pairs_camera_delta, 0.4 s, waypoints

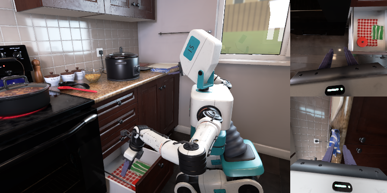R 230 -241 1729, -81 11 58, 25 96 16, 36. L -98 381 934, -31 85 43, 40 -29 87, 45. Base. Camera 1226, -3 -95 -31

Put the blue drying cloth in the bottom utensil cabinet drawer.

R: position x=-14 y=-4 z=+9 rotation rx=+0.0 ry=+0.1 rz=+0.0 | base forward=+0 left=+0 turn_left=+0.0
